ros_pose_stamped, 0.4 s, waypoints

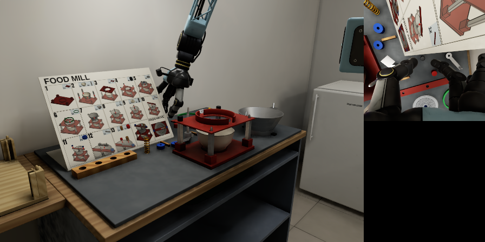R 756 -190 109, 21 22 -95, 83 -56 5, 32, tips 0 -29 176, 30 124 157, 0 26 178, -30 124 157. Base. Camera 175 722 393, 47 -83 -29, -87 -50 0
pose: {position: {x: 0.7558, y: -0.1902, z: 0.1090}, orientation: {x: -0.871, y: -0.466, z: -0.149, w: 0.049}}
gripper: {position: 0.0315}
thumb: {thumb_x: 0.0000, thumb_y: -0.0286, thumb_z: 0.1761}
index: {index_x: 0.0303, index_y: 0.1243, index_z: 0.1569}
middle: {middle_x: 0.0000, middle_y: 0.0262, middle_z: 0.1781}
ring: {ring_x: -0.0303, ring_y: 0.1243, ring_z: 0.1571}
base: {forward: 0.0000, left: 0.0000, turn_left: 0.000}

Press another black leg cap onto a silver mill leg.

pose: {position: {x: 0.7559, y: -0.1881, z: 0.0714}, orientation: {x: -0.861, y: -0.484, z: -0.147, w: 0.052}}
gripper: {position: 0.0312}
thumb: {thumb_x: 0.0000, thumb_y: -0.0282, thumb_z: 0.1760}
index: {index_x: 0.0303, index_y: 0.1237, index_z: 0.1574}
middle: {middle_x: 0.0000, middle_y: 0.0263, middle_z: 0.1781}
